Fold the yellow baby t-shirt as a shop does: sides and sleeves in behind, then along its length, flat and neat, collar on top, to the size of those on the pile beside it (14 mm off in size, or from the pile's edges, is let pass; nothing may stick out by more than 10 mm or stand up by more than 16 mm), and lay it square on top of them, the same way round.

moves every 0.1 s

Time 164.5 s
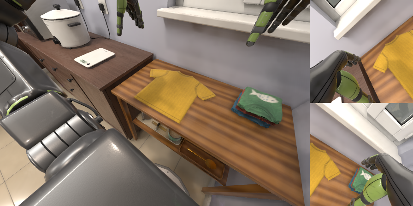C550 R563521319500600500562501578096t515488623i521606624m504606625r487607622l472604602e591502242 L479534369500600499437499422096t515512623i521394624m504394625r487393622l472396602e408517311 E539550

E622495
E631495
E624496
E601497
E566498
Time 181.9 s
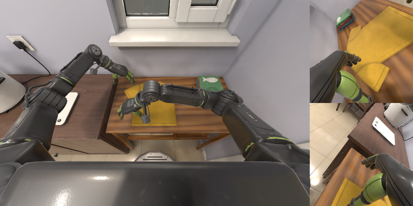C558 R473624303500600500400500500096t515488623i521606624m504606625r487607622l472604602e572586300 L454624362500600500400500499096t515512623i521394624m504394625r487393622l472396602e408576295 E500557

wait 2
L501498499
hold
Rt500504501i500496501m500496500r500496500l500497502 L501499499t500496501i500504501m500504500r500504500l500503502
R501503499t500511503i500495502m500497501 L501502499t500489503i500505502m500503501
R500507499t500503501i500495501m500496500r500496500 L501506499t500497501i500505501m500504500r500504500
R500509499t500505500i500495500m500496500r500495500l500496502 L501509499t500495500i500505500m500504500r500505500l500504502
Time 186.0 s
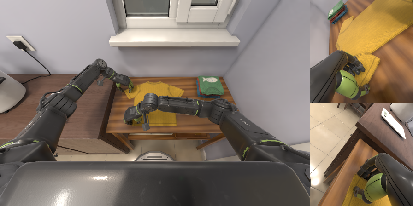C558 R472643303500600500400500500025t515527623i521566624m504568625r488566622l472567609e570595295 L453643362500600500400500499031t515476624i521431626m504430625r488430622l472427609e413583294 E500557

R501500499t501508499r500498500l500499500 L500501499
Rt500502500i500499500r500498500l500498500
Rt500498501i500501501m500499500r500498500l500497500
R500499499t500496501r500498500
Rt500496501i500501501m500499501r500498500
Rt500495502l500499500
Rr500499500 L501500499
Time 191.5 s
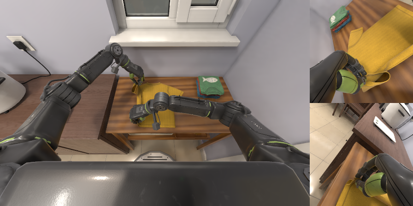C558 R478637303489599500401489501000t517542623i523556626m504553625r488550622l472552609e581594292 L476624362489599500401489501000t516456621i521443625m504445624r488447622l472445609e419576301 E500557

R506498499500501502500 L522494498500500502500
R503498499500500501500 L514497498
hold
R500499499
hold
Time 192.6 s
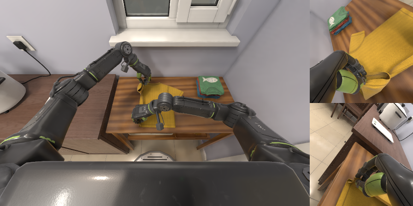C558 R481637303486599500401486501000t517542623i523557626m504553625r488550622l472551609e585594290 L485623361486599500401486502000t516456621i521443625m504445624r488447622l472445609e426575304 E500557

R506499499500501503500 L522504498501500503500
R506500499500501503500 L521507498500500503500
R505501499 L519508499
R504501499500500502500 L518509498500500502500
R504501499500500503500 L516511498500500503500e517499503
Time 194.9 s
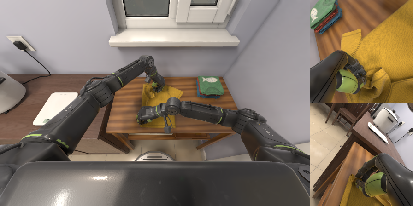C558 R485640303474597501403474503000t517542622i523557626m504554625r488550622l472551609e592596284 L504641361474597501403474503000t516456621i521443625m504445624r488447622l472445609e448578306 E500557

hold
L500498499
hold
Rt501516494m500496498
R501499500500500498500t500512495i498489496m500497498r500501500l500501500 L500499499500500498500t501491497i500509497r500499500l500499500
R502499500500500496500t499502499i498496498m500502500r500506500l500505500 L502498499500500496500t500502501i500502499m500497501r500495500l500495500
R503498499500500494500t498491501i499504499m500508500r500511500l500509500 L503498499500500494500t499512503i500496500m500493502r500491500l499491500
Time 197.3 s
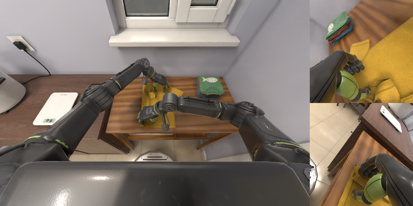C558 R492640302500600500400500503043t515518625i521576626m504576626r488577622l472578610e590592289 L512641361500600500400500503044t515483624i521424625m504423625r488424622l472421610e447583304 E500557

R508500498 L508500500
R510499498 L509498500
R511499499 L510498499
R511499499 L510498499
R511499499 L510498500
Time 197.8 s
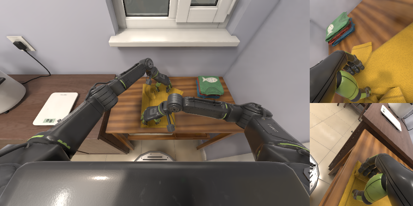C558 R498640302500600500400500503043t515518625i521576626m504576626r488577622l472578610e595591287 L517641361500600500400500503044t515483624i521424625m504423625r488424622l472421610e452582304 E500557

R511499499 L510497500e512492503
R510499499 L509497499e511492504
R509499499 L508498499e511493503
R506499499 L505498499
hold
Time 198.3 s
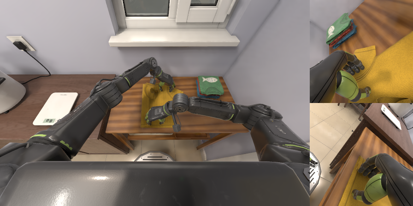C558 R503640302500600500400500503043t515518625i521576626m504576626r488577622l472578610e599589285 L522641362500600500400499503044t515483624i521424625m504423625r488424622l472421610e457579305 E500557

hold
hold
hold
R505489501 L499495499
R512480503 L498490499
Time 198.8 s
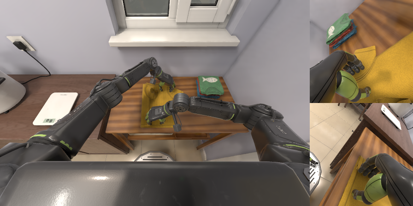C558 R504639302500600500400500503043t515518625i521576626m504576626r488577622l472578610e600588285 L522640362500600500400500503044t515483624i521424625m504423625r488424622l472421610e457578305 E500557

R517478506 L497487499e492493504
R520480507i500499500r500499500e516482498 L496487498e490492504
R523483511 L494487499
R527487515t500501500m500499500r500498500l501499500 L494487498
R532490519499500500500i500499500 L493489498
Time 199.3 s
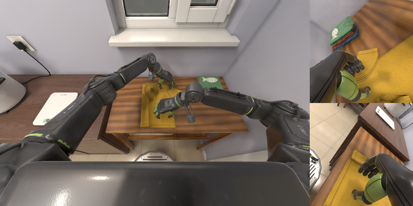C558 R516629308500600501400500503043t515518625i521575626m504576626r488576622l472578610e610579282 L520634362500600500400500503044t515483624i521424625m504423625r488424622l472421610e451576307 E500557

R534491522l500498500 L492492499
R534491526t500501500i500499500m500499500 L490493499
R533493528t500501500i500499500r500499500l500498500 L490494498
R530495530t500506499i500496499m500498499 L488495498
R526496531t500501500i500499500m500499500r500498500 L487495498
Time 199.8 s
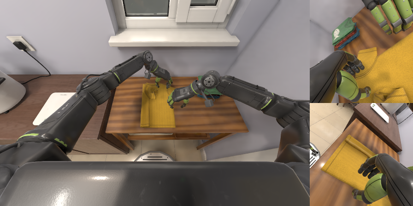C558 R535626323500600500400500502038t515520624i521573625m504574625r488574622l472576610e616573278 L515631362500600500400500503044t515483624i521424625m504423625r488424622l472421610e445576307 E500557

R521498532t500507499i500496499m500497499l500499500 L486495499
R517499532t500499500i500501500m500501500r500498500l500498500 L485496498
R514499533t500506499i500497500m500498500 L485496498
R512499533t500498500i500502500m500501500r500498500 L485496498
R510500533t501505500i500498500m500499500r500499500e485497517 L485497498
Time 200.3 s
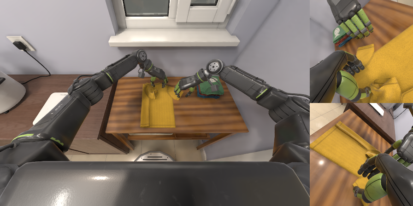C558 R544625341499600500400499502031t515525624i521571625m504572625r488572622l472574610e612573284 L508629361500600500400500503044t515483624i521424625m504423625r488424622l472421610e438576306 E500557

R508501531t500498500i500501500r500499500l500499500 L485498498
R506501529t500505500i500497500m500498500 L486498498
R504501524t501512497i500493499m500496499 L488499498
R502499514t501517496i500490498m500495499 L493499498
R500499504t500494501i500502500m500500501
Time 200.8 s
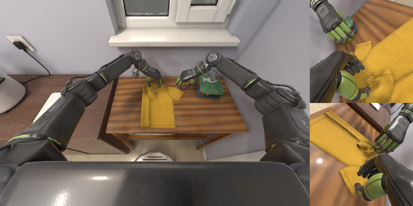C558 R548626355499600500400499502019t516533622i521566624m504569624r488571622l472573610e604573291 L502629361500600500400500503044t515483624i521424625m504423625r488424622l472421610e433576305 E500557

Rt499487503i500506501
Rm500502501
L498499499t500498500i500501500m500501500r500501500l500501500
L495500499500500501500t500499500
L491500498500500503500t500499500r500502500l500502500
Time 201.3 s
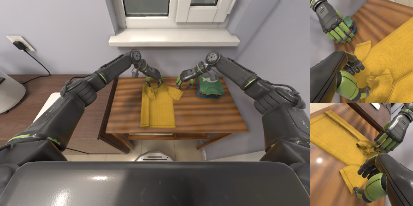C558 R548627356500600500400500502031t515524624i521570625m504570626r488571622l472573610e603573291 L501629361499600500400499503042t515482624i521425625m504424625r488424622l472422610e432576305 E500557

L488502498500500505500t500494499i500503499m500502499
L488503497500500505500t500497500i500503500m500503500r500502500l500502500
L488505497500500506500t500494499i500503500m500502500e498496501
L488507497501500506500t500500501m500503500r500503500l500503500e497496501
L489509497501500506500t500496500i500502500m500501500r500502500
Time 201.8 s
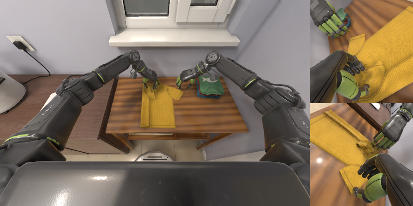C558 R548627356500600500400500502031t515524624i521570625m504570626r488571622l472573610e603573291 L494632360489599500401489503034t515476624i521428625m504427625r488427622l472425610e430575305 E500557

L491510496500500506500t500500501m500502500r500502500
L492511496500500504500t500495499i500503500
L493512496t500501500i500499500m500499500r500501500l500501500
L494513497i500500501m500501500
L496512497
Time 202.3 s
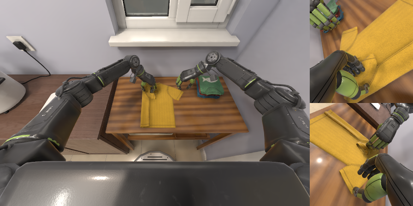C558 R548627356500600500400500502031t515524624i521570625m504570626r488571622l472573610e603573291 L490639359483599501402483503031t515475624i521429625m504428625r488429622l472427610e429577304 E500557

L501507498i500501500
L505501498
L508499498
L509499498
L508499499
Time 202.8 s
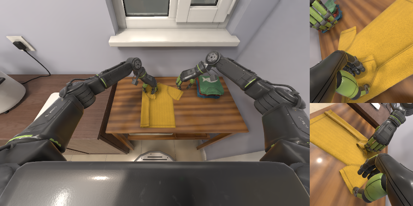C558 R548627356500600500400500502031t515524624i521570625m504570626r488571622l472573610e603573291 L493641358483599501401483503031t515476624i521430625m504430625r488429622l472427610e431578304 E500557

L508499499
L508499499
L508499499
L507499499
L507499498
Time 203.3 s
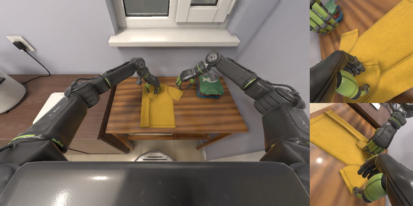C558 R548627356500600500400500502031t515524624i521570625m504570626r488571622l472573610e603573291 L498641358483599501401483503031t515476624i521430625m504430625r488429622l472427610e435578305 E500557

L504498498
hold
L499499499
hold
L500499499
L503499499
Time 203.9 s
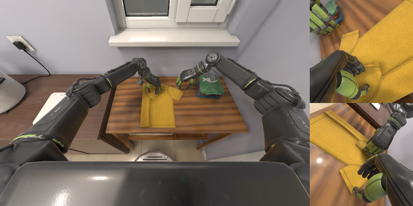C558 R548627356500600500400500502031t515524624i521570625m504570626r488571622l472573610e603573291 L499641358483599501401483503031t515476624i521430625m504430625r488429622l472427610e436578305 E500557

L506499499
L507498499
L508498499
L507499499
L507499499
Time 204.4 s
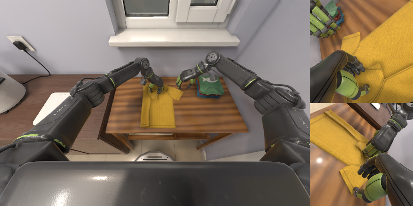C558 R548627356500600500400500502031t515524624i521570625m504570626r488571622l472573610e603573291 L503641358483599501402483503031t515476624i521430625m504430625r488429622l472427610e439578305 E500557

L508498499
L508498499
L507499499
L507499499
L506496498
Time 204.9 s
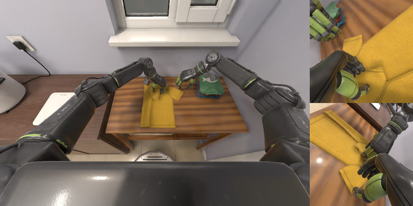C558 R548627356500600500400500502031t515524624i521570625m504570626r488571622l472573610e603573291 L508641358483599501402483503031t515476624i521430625m504430625r488429622l472427610e444578306 E500557

L505494498
L505493498
L504492496
L503490491500500498500e492496501
L500488487500500496500
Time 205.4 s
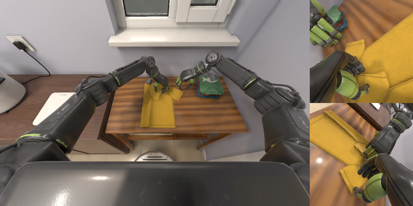C558 R548627356500600500400500502031t515524624i521570625m504570626r488571622l472573610e603573291 L511638356484599501401484503031t515476624i521430625m504430625r488429622l472427610e443576306 E500557

L499486485500500495500
L500486485500500494500
L500486485499500494500
L500488485499500495500
L500492491
